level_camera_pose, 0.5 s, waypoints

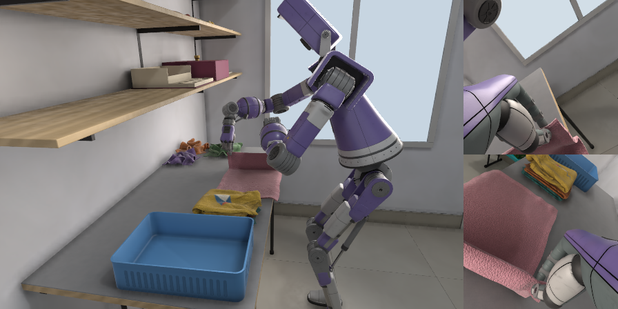R -21 476 1452, 4 99 16, -25 16 -95, 0, tips 15 39 123, 16 55 124, 7 45 62, -10 44 56. L 206 475 1414, 2 99 15, -17 16 -97, 0, tips 17 -39 123, 18 -55 124, 7 -45 62, -11 -43 55. Base. Camera 569, -1 32 95, 100 3 0
R495619613504599516475516405000t500500500i500500500m500500500r500500500 L551619604502599515483516403000t500500500i500500500m500500500r500500500 B500500500

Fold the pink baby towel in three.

R493620603507596526475527407000t502516494i502487495 L550619593504597526484526405000t500485494i502515494
